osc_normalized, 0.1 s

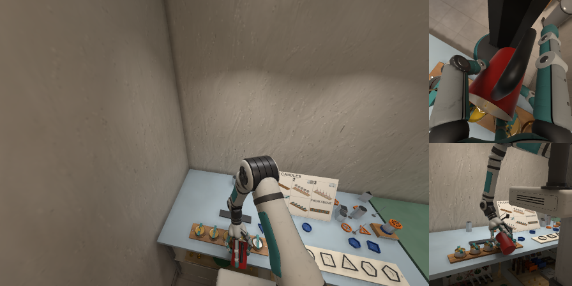R 332 126 928, -57 -21 -80, 25 88 -41, 76, tips 0 -46 146, 99 -33 140, 25 38 146, -27 39 146, -89 -29 145. Base. Camera 29 205 1854, 79 15 -59, 19 -98 0

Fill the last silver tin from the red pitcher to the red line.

[-0.002, 0.004, -0.001, 0.000, 0.000, 0.000, 0.22, 0.000, 0.000, 0.000, 0.000, 0.000, 0.000, 0.000, 0.000, 0.000, 0.000, 0.000, 0.000, 0.000, 0.000, 0.000, 0.000, 0.000, 0.000]
